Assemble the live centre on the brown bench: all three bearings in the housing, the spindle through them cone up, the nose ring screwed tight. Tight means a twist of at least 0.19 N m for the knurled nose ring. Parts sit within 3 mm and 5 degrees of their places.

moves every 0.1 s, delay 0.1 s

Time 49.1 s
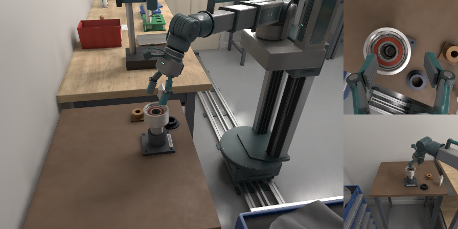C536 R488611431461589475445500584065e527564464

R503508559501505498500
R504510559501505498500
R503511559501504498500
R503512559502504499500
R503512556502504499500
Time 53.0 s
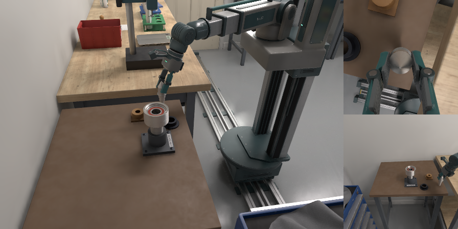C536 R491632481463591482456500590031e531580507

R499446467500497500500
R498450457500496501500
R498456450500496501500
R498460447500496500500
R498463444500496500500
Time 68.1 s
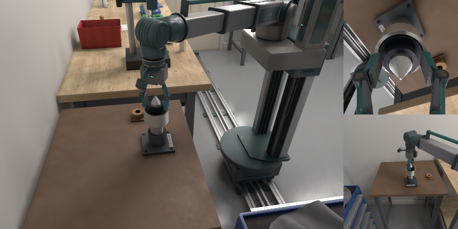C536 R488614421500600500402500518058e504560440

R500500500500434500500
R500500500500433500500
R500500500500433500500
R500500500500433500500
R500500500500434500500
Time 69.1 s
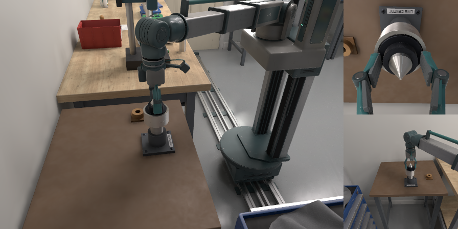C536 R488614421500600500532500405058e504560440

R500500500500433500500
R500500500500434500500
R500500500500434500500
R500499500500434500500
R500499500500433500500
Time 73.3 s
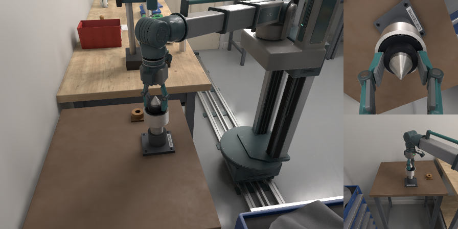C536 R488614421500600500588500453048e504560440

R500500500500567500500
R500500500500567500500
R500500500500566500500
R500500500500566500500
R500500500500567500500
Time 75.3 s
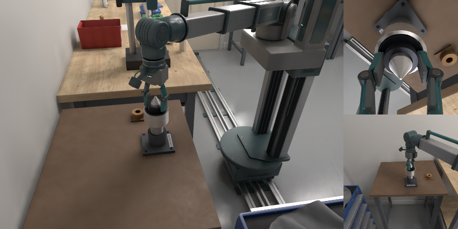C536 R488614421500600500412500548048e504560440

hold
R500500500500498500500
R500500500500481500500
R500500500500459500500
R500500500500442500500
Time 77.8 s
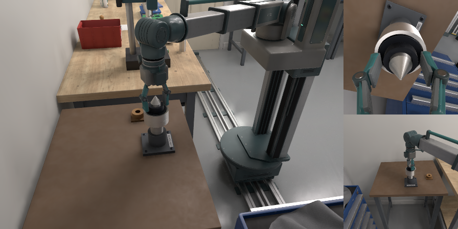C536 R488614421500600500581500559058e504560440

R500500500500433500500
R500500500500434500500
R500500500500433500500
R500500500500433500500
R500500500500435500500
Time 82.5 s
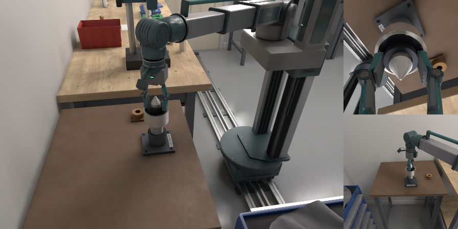C536 R488614421500600500406500535048e504560440

hold
hold
hold
R500500500500501500510
hold
hold
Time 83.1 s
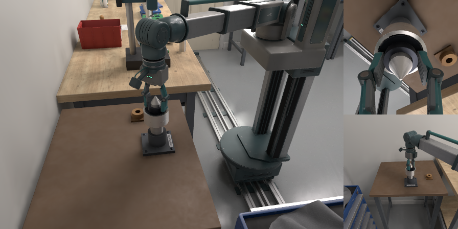C536 R488614421500600500412500547048e504560440

hold
hold
hold
R500500500500491500500
R500500500500471500500
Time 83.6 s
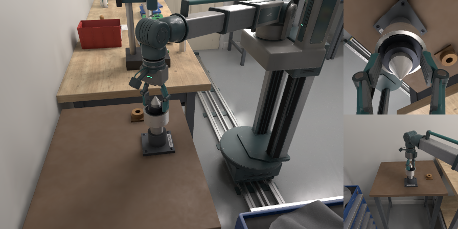C536 R488614421500600500412500547058e504560440

R500500500500452500500
R500500500500441500500
R500500500500437500500
R500500500500437500500
R500500500500437500500
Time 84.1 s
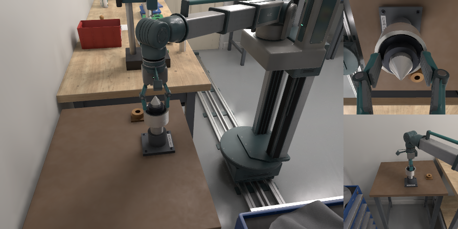C536 R488614421500600500404500471058e504560440

R500500500500437500500
R500500500500436500500
R500500500500436499500
R500500500500445499500
R500500500500465500500
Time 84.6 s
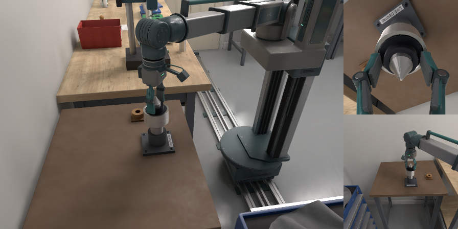C536 R488614421500600500472500404058e504560440

hold
hold
hold
hold
R500500500500500500486
hold
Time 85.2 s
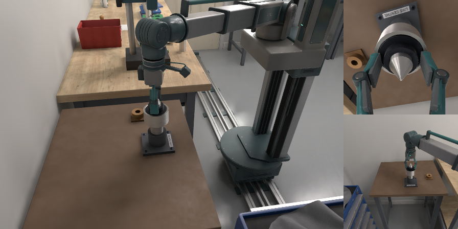C536 R488614421500600500493500400058e504560440

hold
hold
hold
R500500500500500500492
R500500500500508500500
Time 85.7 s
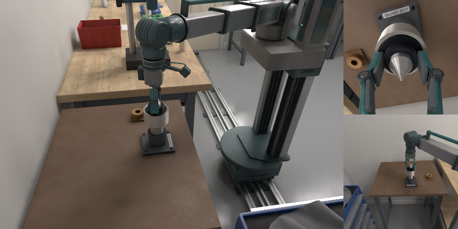C536 R488614421500600500493500400049e504560440

R500500500500528500500
R500500500500546500500
R500500500500557500500
R500500500500560500500
R500500500500561500500
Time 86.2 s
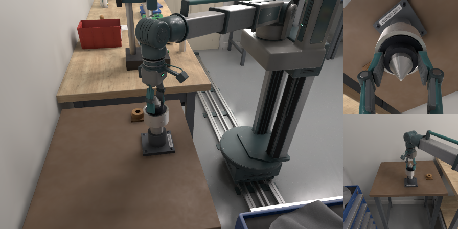C536 R488614421500600500448500414049e504560440

R500500500500556500500
R500500500500544500500
R500500500500532500500
R500500500500526500500
R500500500500524500500
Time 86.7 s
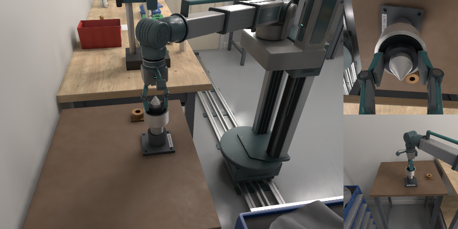C536 R488614421500600500403500475049e504560440

R500500500500521500500
R500500500500519500500
R500500500500517500500
R500500500500515500500
hold
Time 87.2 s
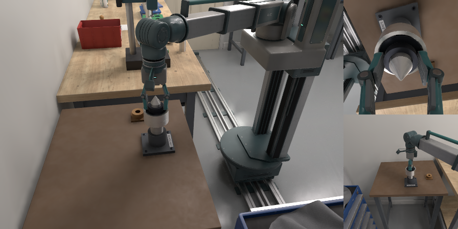C536 R488614421500600500400500506049e504560440

hold
hold
R500500500500502500512
hold
hold
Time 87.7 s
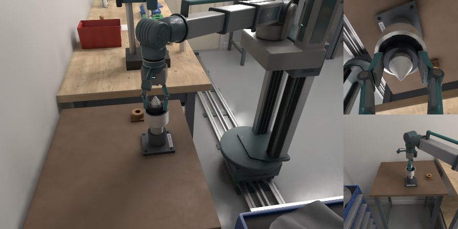C536 R488614421500600500401500513050e504560440

hold
R500499500500500500518
R500490500
R500479500500500500518
R502471502498500501500
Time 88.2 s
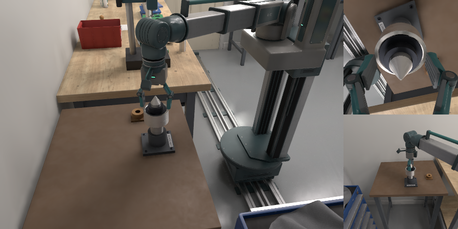C536 R488613421500600500401500514078e505559440

R504469505496500503506
R507472509493500506500
R509477511489500509506
R511481512486500512500
R511482513485500513500
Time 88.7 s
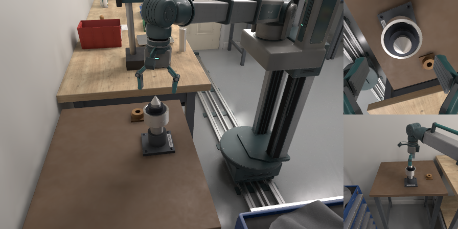C536 R490601424493599492401494515095e510549447

R513481515487500511500
R515478518490500509500
R516480518494500505500
R515483517
R510489511
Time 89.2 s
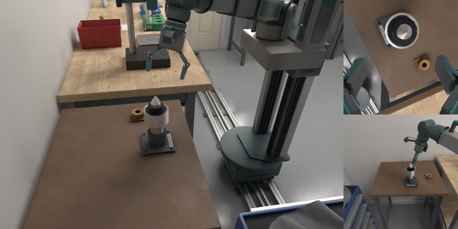C536 R496592431478594475403482517095e525544464

R505495506500500500500
hold
hold
hold
hold
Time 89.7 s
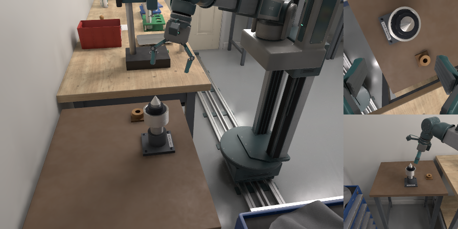C536 R499589434477594474403481517095e528542467

hold
hold
hold
hold
hold
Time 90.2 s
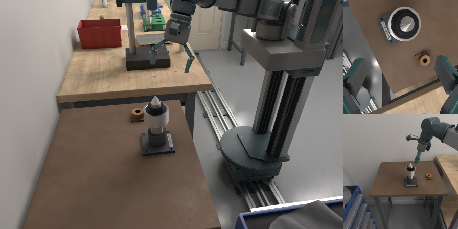C536 R499589434477594474403481517095e528542467

done
